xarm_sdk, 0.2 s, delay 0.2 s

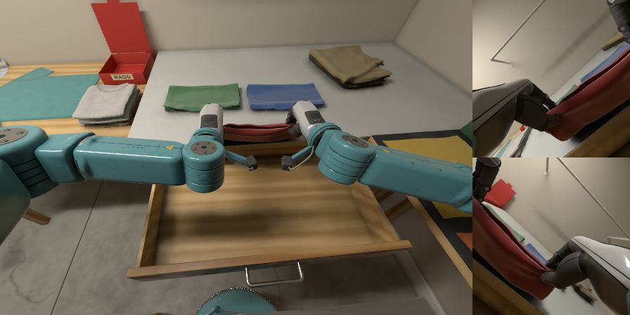R 545 -192 932, 56 0 -83, 83 0 56, 2, tips 16 35 125, 22 51 126, 5 52 126. L 551 14 934, 56 0 -83, -83 0 -56, 2, tips 16 -35 125, 22 -53 126, 1 -52 126. Base. Head -5 52. Camera 170 -7 1289, 61 -5 -79, -9 -100 0
right.set_servo_cartesian([544.9, -191.6, 932.4, 145.8, -0.1, 90.0])
right.set_gripper_position(20)
right.move_thumb(16.0, 34.7, 125.3)
right.move_index(21.6, 51.5, 125.9)
right.move_middle(4.9, 52.5, 125.7)
left.set_servo_cartesian([550.8, 13.6, 934.0, -145.6, 0.0, -90.0])
left.set_gripper_position(19)
left.move_thumb(16.3, -35.5, 125.1)
left.move_index(22.1, -53.4, 126.5)
left.move_middle(0.9, -52.0, 126.1)
base.move(0.0, 0.0, 0.0)
head.move(-5.1, 52.1)

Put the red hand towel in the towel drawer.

right.set_servo_cartesian([515.3, -164.1, 950.0, 147.5, 0.0, 90.0])
right.set_gripper_position(0)
right.move_thumb(20.0, 73.5, 105.7)
right.move_index(18.4, 26.5, 112.9)
right.move_middle(4.5, 40.2, 119.0)
left.set_servo_cartesian([520.8, 40.6, 950.9, -147.3, 0.1, -89.7])
left.set_gripper_position(0)
left.move_thumb(19.7, -73.7, 105.8)
left.move_index(18.5, -27.3, 112.5)
left.move_middle(4.7, -38.1, 117.9)
